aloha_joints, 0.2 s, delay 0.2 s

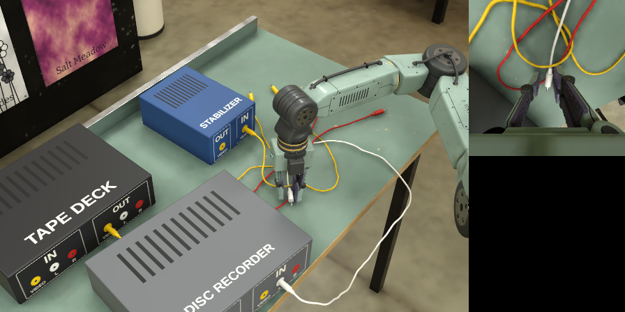R joints 67 95 -82 123 99 -94 -69, 627 -36 23, 0 0 -100, -81 -58 0, 24. Torso joints 603. Base. Camera 322 845 1038, 32 -64 -70, -90 -44 -1
[1.165, 1.662, -1.431, 2.138, 1.723, -1.640, -1.210, 0.20, 0.603, 0.000, 0.000, 0.000]

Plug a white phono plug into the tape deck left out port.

[1.177, 1.663, -1.430, 2.131, 1.724, -1.643, -1.147, 0.20, 0.603, 0.000, 0.000, 0.000]
